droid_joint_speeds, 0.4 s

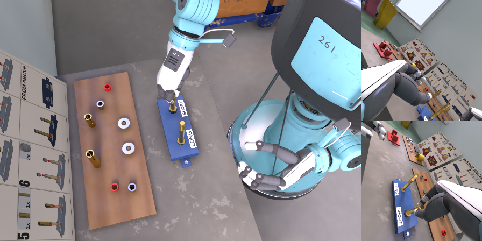R joints 53 58 -44 135 46 -83 47, 463 -219 89, 0 -1 -100, 97 25 0, 0, tips 15 35 124, 16 57 126, 7 45 63. L joints 1 13 -32 128 -15 -24 109, 459 9 123, 43 -90 0, -90 -43 0, 31, tips 15 -23 124, 21 -70 125, 4 -70 125. Torso joints 227. Base. Camera 722 67 720, -32 -32 -89, -74 68 3

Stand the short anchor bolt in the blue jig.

[-0.04, -0.02, -0.03, -0.01, -0.08, 0.00, 0.03, 1.00, 0.000, 0.000, 0.000, 0.000, 0.000, 0.000, 0.000, 0.000, 0.000, 0.00, 0.00, 0.00, 0.00, 0.00, 0.00, 0.00, 0.67, 0.000, 0.000, 0.000, 0.000, 0.000, 0.000, 0.000, 0.000, 0.000, 0.000, 0.000, 0.000, 0.000]
